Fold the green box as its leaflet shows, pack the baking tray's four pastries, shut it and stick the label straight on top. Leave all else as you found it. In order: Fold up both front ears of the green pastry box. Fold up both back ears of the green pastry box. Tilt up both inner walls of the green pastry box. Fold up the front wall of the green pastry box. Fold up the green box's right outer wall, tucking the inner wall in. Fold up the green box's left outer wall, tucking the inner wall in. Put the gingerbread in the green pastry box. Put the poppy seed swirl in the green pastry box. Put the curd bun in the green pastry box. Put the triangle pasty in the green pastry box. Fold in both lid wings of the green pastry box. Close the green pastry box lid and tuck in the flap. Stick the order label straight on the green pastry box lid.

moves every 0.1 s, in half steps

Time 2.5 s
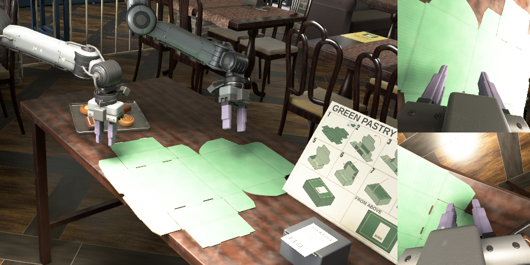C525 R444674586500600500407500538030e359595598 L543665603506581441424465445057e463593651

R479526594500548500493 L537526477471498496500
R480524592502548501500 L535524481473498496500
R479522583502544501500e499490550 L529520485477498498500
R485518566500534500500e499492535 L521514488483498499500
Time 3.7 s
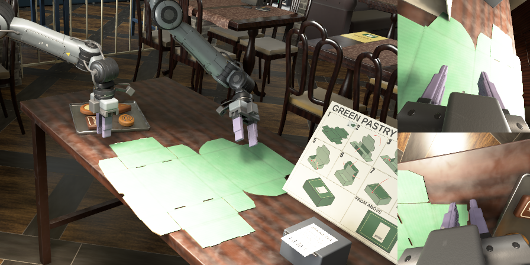C525 R438681612500600500435500576023e358593611 L553671597509563423424454454057e481589655

hold
hold
R501500503
hold
hold
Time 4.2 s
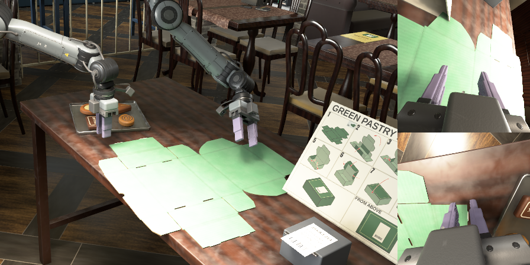C525 R438681612500600500435500576023e357594609 L553671597509563423424454454057e481589655

B503500501
B513499504
B528499509
B542498514
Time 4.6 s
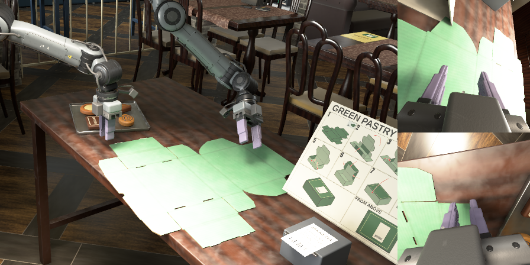C525 R443681607500600500433500575023e361594604 L558672594510563423425454452057e485589652

B552498517
B556498519
B555498519
B548498517
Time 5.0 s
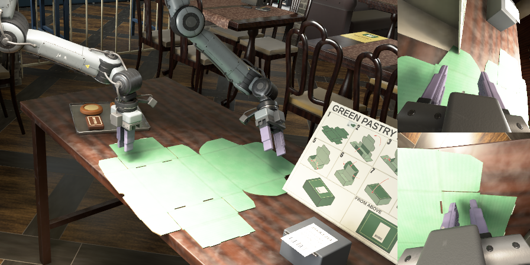C525 R460681589500600500429500571023e378594583 L576671583515563423428454448057e498589638

B538499513
B524499508
B509499503
hold
